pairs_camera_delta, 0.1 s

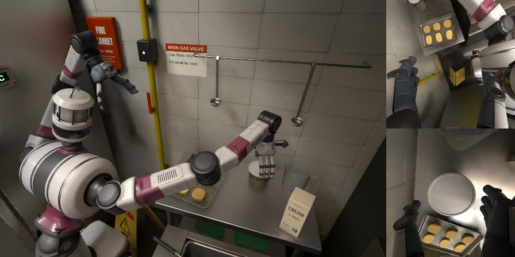R 314 165 956, 5 83 55, 3 55 -84, 124, tips 0 -72 145, 23 70 146, 0 70 147, -23 70 146. L -308 -124 858, 41 84 36, -66 54 -51, 126, tips 0 76 145, 23 -74 147, 0 -74 147, -23 -74 147. Camera 1630, -1 -84 -54

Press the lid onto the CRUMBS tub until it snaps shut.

R: position x=+0 y=+15 z=+7 rotation rx=-0.6 ry=+0.0 rz=-0.1 thumb thumb_x=+0 thumb_y=+0 thumb_z=+0 index index_x=+0 index_y=+0 index_z=+0 middle middle_x=+0 middle_y=+1 middle_z=+0 ring ring_x=+0 ring_y=+0 ring_z=+0 | L: position x=+1 y=+1 z=+2 rotation rx=-0.1 ry=-0.1 rz=+0.1
